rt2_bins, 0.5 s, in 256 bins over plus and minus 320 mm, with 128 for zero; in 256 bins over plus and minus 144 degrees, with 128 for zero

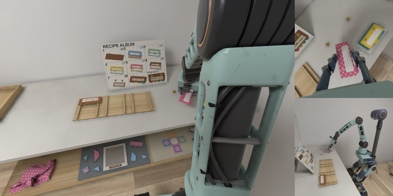R 537 -149 101, 41 -25 -88, -53 -85 -1, 55. Base. Camera 3 127 579, 73 -7 -68, -10 -99 0

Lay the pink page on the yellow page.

0 121 86 121 125 125 96 164 128 128 128
